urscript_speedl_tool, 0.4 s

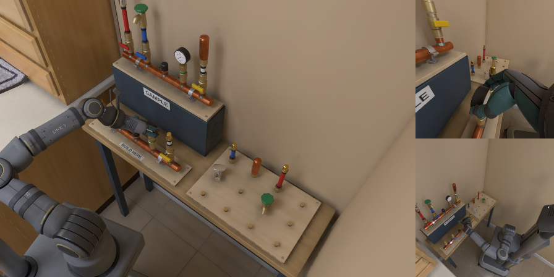R -161 929 780, 38 75 55, 80 3 -60, 45, tips 13 10 105, 16 67 105, 2 67 106. Base. Camera 1105, 3 78 62, 100 -4 0

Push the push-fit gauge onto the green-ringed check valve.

speedl(in_tool([0.000, 0.000, 0.000, 0.00, 0.00, 0.00]), a=5)
rq_move(84)
set_thumb([-0.001, -0.037, -0.001])
set_index([-0.001, 0.029, 0.001])
set_middle([0.000, 0.023, 0.001])
set_base([0.000, 0.000, 0.000])
